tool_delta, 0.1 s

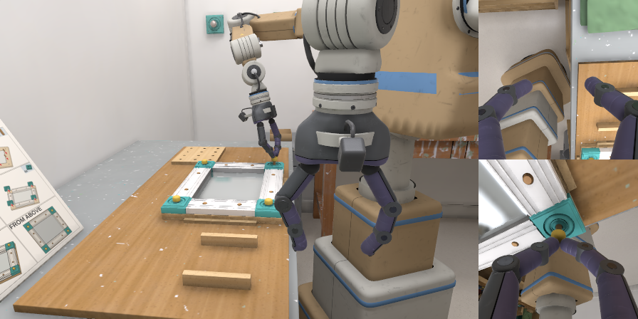R 93 286 955, 23 96 -18, 62 0 79, 0, tips 0 -7 146, 0 10 147. L 100 204 331, 0 100 0, -99 0 14, 58, tips 0 38 146, 0 -37 146. Base. Camera 374, -1 30 95, 100 3 0

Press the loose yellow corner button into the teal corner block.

R501500504t500502500i500496500 L500500500500500500499t500499500i500500500 B500500500
